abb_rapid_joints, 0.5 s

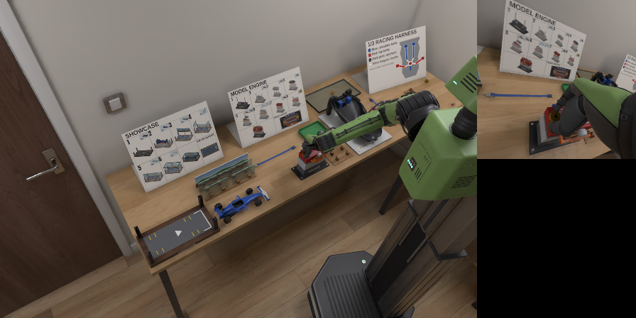R joints -26 42 112 -89 120, 289 -455 146, 17 -3 -98, -15 -99 0, 12, tips 14 27 124, 15 66 125, 7 44 66, -10 41 58. Torso joints 901. Base. Camera 747 606 1447, -9 -63 -77, -99 14 0
MoveAbsJ [-26.3,42.0,111.9,-89.0,120.3], vmax, fine, tool0;
g_MoveTo 12.4;
Set_thumb [14.4,27.3,124.0];
Set_index [15.3,65.9,125.3];
Set_middle [6.8,43.6,65.7];
Set_ring [-10.0,41.4,57.8];
Set_torso [900.7];
Set_base [0.0,0.0,0.0];

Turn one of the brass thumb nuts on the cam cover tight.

MoveAbsJ [-47.4,63.8,110.6,-42.7,96.2], vmax, fine, tool0;
g_MoveTo 15.2;
Set_thumb [14.0,25.9,124.0];
Set_index [15.4,68.4,125.4];
Set_middle [6.9,43.5,70.5];
Set_ring [-10.0,40.1,62.4];
